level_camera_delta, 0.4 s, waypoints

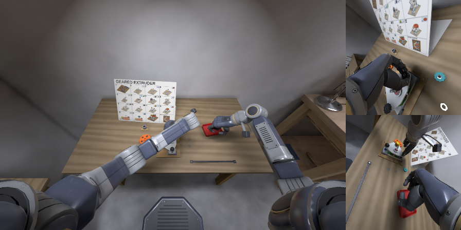R 250 606 369, 0 100 0, -94 0 34, 10, tips 17 29 107, 18 65 108, 6 43 74, -10 40 66, -21 39 60. L -5 662 413, 0 100 -1, 85 0 -53, 18, tips 16 -30 124, 24 -63 126, 7 -64 125, -10 -40 62, -21 -40 56. Base. Head 0 50. Camera 733, 0 77 64, 100 0 0

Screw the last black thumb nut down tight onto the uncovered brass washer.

R500500500t500500500i500500500m500500500r500500500l501500500 L500500501500600499484t499488497i499507498m499504498r500500496l500500497 B500500500
